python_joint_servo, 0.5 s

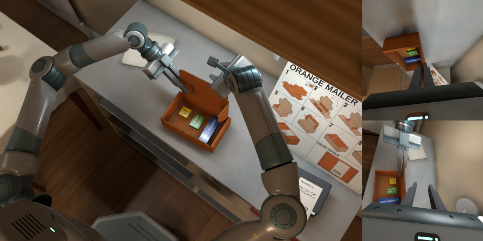R joints 106 27 -89 80 -75 62 -32, 760 -13 241, 32 54 -78, 95 -16 29, 39. L joints 82 36 -69 84 112 -72 -44, 696 77 128, 2 -71 -71, 100 3 0, 7. Torso joints 554. Base. Camera 263 -349 1263, 26 30 -92, 60 -80 -9
right.servo_j([1.843, 0.465, -1.545, 1.393, -1.304, 1.077, -0.557])
right.gripper.move(0.039)
left.servo_j([1.429, 0.633, -1.201, 1.464, 1.951, -1.251, -0.763])
left.gripper.move(0.007)
torso.move(0.554)
base.move(0.000, 0.000, 0.000)

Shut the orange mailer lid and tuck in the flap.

right.servo_j([1.919, 0.491, -1.631, 1.707, -1.500, 0.935, -0.179])
left.servo_j([1.428, 0.632, -1.200, 1.462, 1.952, -1.250, -0.764])
left.gripper.move(0.000)
